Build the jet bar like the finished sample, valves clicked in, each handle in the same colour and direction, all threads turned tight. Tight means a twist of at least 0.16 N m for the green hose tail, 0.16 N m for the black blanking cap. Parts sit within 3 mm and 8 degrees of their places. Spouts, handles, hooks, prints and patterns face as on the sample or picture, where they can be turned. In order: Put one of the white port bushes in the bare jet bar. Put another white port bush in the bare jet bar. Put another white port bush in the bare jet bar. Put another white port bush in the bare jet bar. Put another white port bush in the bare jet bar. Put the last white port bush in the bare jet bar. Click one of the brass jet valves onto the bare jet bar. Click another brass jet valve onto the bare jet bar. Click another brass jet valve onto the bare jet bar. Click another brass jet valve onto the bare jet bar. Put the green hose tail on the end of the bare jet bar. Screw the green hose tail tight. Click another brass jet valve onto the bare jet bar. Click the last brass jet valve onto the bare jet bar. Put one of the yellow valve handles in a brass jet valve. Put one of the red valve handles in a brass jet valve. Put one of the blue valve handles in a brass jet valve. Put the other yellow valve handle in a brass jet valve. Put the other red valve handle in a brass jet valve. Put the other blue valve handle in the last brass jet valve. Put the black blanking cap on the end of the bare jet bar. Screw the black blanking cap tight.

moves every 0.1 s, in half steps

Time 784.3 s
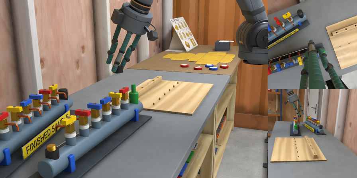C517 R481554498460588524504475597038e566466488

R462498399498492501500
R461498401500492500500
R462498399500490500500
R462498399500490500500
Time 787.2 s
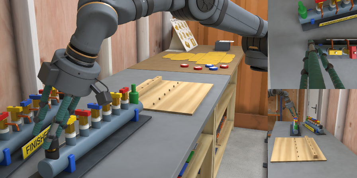C517 R449577410455589511476476594038e532505432

hold
R501502502
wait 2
R500500500
R500500500500500500512
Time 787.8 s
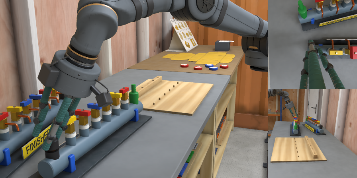C517 R449577410455589511476476594038e532505432

hold
hold
hold
hold
hold
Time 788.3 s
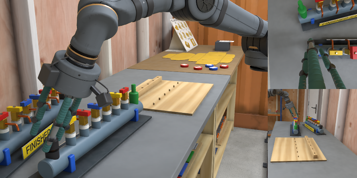C517 R449577410455589511476476594050e532505432

R510478497501500497500
R520452496501498497500
R517426495503492497500
R511410503504488492500
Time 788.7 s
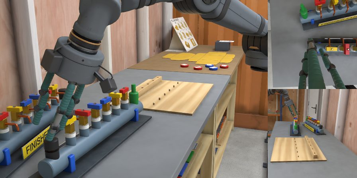C517 R451568409456589511473475593050e534500432

R512406519505484488500
R521414542507480487500
R530432570507480487500
R537450591507482487500
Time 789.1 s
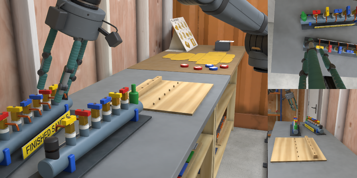C517 R456549418462592509458474587050e535494437

R540468601505482488500
R544480600505482488500
R544496601505480488500
R540514594504478486500
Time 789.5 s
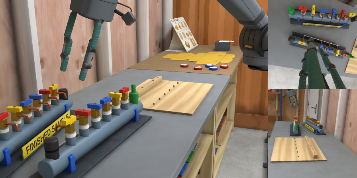C517 R465544440468595507444475579050e543480454

R527552565504478486500
R513582529505480488500
R506578505503486491500
R501552497502492493500
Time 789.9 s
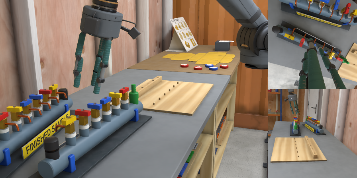C517 R468558449476597506431478569050e543479461

R500526500501496497500
R500510500
hold
hold
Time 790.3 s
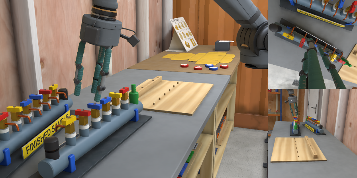C517 R468562449477597506429479568050e541480461

hold
B500501500
B500506500
B500515500
B500527500
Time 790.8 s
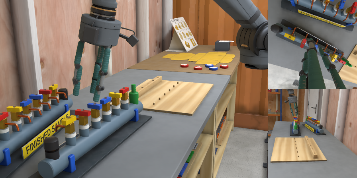C517 R467562447476597506430479568050e540480458

B500537500
B500546500
B499553500
B499559500
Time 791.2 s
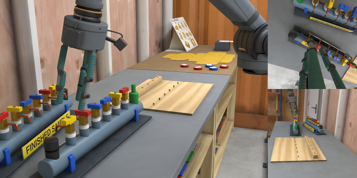C517 R460562428477597506430479568050e533480440

B500563500
B500566500
B500566500
B500564500
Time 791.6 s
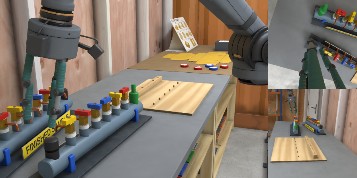C517 R448562402477597506430479568050e521480414

B499560500
B499555500
B500549501
B500540501
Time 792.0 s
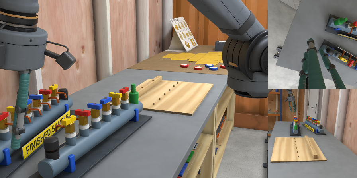C517 R438562378477597506429479568050e511480391

B500531500
B500520500
B500510500
hold
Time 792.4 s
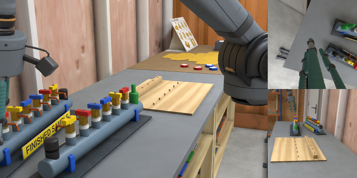C517 R434562369477597506429479568050e507481382

hold
hold
hold
hold
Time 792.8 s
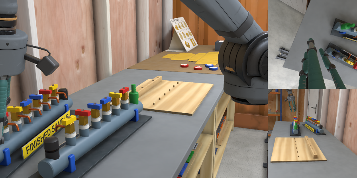C517 R434562370477597506429479568050e507480382

hold
hold
R509496522501492496500
R519494548501482491500
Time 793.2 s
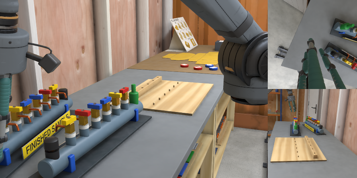C517 R436561373478597506426480564050e508480383

R529502573502474487500
R536512587502470485500
R537516591501468483500
R539518591501466483500
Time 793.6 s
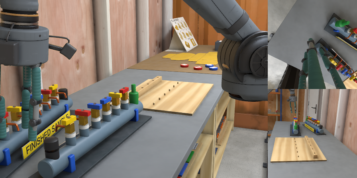C517 R443564392489599503411489545050e509478395

R539522591499466484500
R535522585497468484500
R527520567498476488500
R517516543500484492500
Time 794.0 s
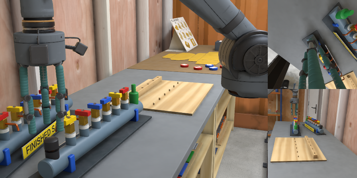C517 R450568408498600500403498525050e508480407

R510510518501492496500
R502504506
hold
hold
hold
